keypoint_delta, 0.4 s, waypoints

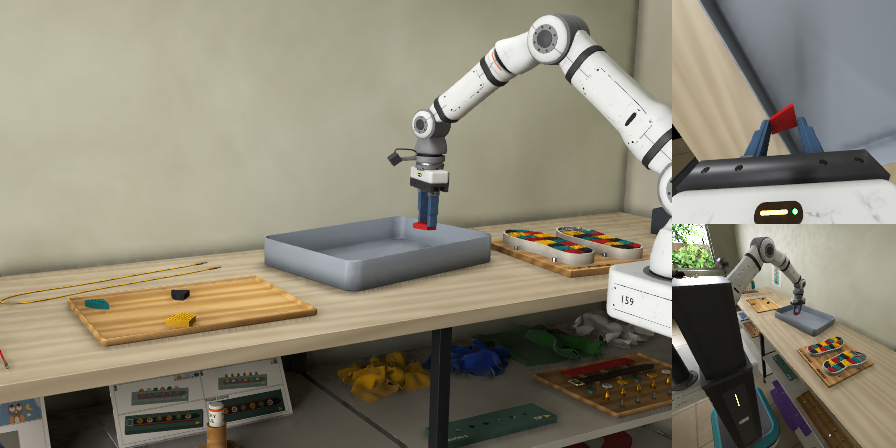R 218 364 1965, -1 100 0, -33 -1 94, 38. Base. Camera 492, 0 19 98, 100 -1 0

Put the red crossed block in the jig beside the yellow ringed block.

R606500576476500502527500499 B500500500
